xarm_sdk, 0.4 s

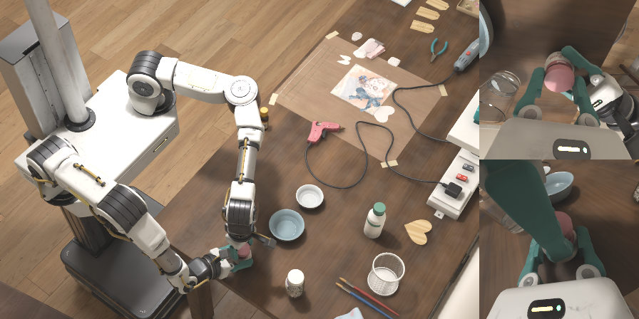R 497 6 21, 32 88 -34, 94 -34 0, 50. L 497 8 58, 0 0 -100, -11 -99 0, 42. Camera 973 -594 1573, -35 45 -82, 80 59 -2
right.set_servo_cartesian([496.8, 5.8, 21.4, 179.8, -69.9, 70.1])
right.set_gripper_position(588)
left.set_servo_cartesian([496.5, 8.0, 58.3, 179.8, 0.1, -6.5])
left.set_gripper_position(499)

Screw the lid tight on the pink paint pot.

right.set_servo_cartesian([496.2, 6.2, 20.2, 179.4, -70.3, 70.6])
right.set_gripper_position(472)
left.set_servo_cartesian([497.4, 6.9, 58.3, 179.7, -0.3, -51.2])
left.set_gripper_position(384)
